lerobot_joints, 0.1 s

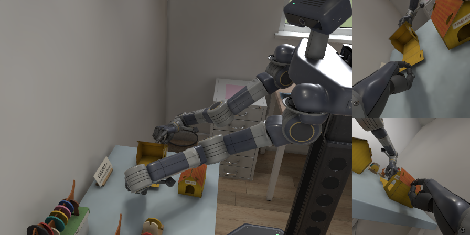R joints -20 56 106 50 11 -106 -123, 573 -64 827, 31 75 -59, 23 54 81, 0, tips 32 78 95, 29 109 122, 5 40 64, -10 37 59, -22 37 55. L joints -8 58 66 59 -11 -105 -114, 572 252 824, 11 -4 -99, -26 96 -7, 0, tips 33 -78 95, 29 -109 122, 5 -40 64, -10 -38 59, -22 -37 54. Torso joints 554. Base. Camera 332 1019 1600, 13 -86 -48, -99 -17 3
{"right_j1.pos": -20.5, "right_j2.pos": 56.2, "right_j3.pos": 106.3, "right_j4.pos": 50.4, "right_j5.pos": 10.8, "right_j6.pos": -105.6, "right_j7.pos": -123.4, "right_grip.pos": 0, "right_thumb_x.pos": 32.4, "right_thumb_y.pos": 78.3, "right_thumb_z.pos": 94.8, "right_index_x.pos": 28.5, "right_index_y.pos": 109.4, "right_index_z.pos": 121.6, "right_middle_x.pos": 5.4, "right_middle_y.pos": 40.5, "right_middle_z.pos": 64.1, "right_ring_x.pos": -10.0, "right_ring_y.pos": 37.4, "right_ring_z.pos": 58.9, "right_little_x.pos": -22.2, "right_little_y.pos": 37.2, "right_little_z.pos": 54.6, "left_j1.pos": -8.0, "left_j2.pos": 57.8, "left_j3.pos": 66.1, "left_j4.pos": 58.5, "left_j5.pos": -11.3, "left_j6.pos": -104.9, "left_j7.pos": -114.4, "left_grip.pos": 0, "left_thumb_x.pos": 32.5, "left_thumb_y.pos": -78.3, "left_thumb_z.pos": 94.8, "left_index_x.pos": 28.6, "left_index_y.pos": -108.7, "left_index_z.pos": 122.0, "left_middle_x.pos": 5.4, "left_middle_y.pos": -40.3, "left_middle_z.pos": 63.7, "left_ring_x.pos": -9.9, "left_ring_y.pos": -37.6, "left_ring_z.pos": 58.7, "left_little_x.pos": -21.6, "left_little_y.pos": -37.4, "left_little_z.pos": 54.4, "t1.pos": 554.4, "forward.pos": 0.0, "left.pos": 0.0, "turn_left.pos": 0.0}

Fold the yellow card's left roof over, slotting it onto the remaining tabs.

{"right_j1.pos": -20.5, "right_j2.pos": 56.2, "right_j3.pos": 106.3, "right_j4.pos": 50.3, "right_j5.pos": 10.7, "right_j6.pos": -105.5, "right_j7.pos": -123.4, "right_grip.pos": 0, "right_thumb_x.pos": 33.2, "right_thumb_y.pos": 77.6, "right_thumb_z.pos": 94.1, "right_index_x.pos": 29.3, "right_index_y.pos": 109.1, "right_index_z.pos": 121.5, "right_middle_x.pos": 5.4, "right_middle_y.pos": 40.1, "right_middle_z.pos": 64.8, "right_ring_x.pos": -10.2, "right_ring_y.pos": 37.4, "right_ring_z.pos": 58.7, "right_little_x.pos": -21.9, "right_little_y.pos": 37.2, "right_little_z.pos": 54.9, "left_j1.pos": -4.7, "left_j2.pos": 58.0, "left_j3.pos": 69.3, "left_j4.pos": 53.7, "left_j5.pos": -7.1, "left_j6.pos": -105.5, "left_j7.pos": -116.1, "left_grip.pos": 0, "left_thumb_x.pos": 32.8, "left_thumb_y.pos": -78.5, "left_thumb_z.pos": 95.1, "left_index_x.pos": 28.7, "left_index_y.pos": -111.2, "left_index_z.pos": 120.8, "left_middle_x.pos": 5.4, "left_middle_y.pos": -40.4, "left_middle_z.pos": 64.3, "left_ring_x.pos": -10.0, "left_ring_y.pos": -37.5, "left_ring_z.pos": 58.6, "left_little_x.pos": -21.5, "left_little_y.pos": -37.4, "left_little_z.pos": 55.0, "t1.pos": 554.3, "forward.pos": -0.1, "left.pos": -0.1, "turn_left.pos": 0.0}
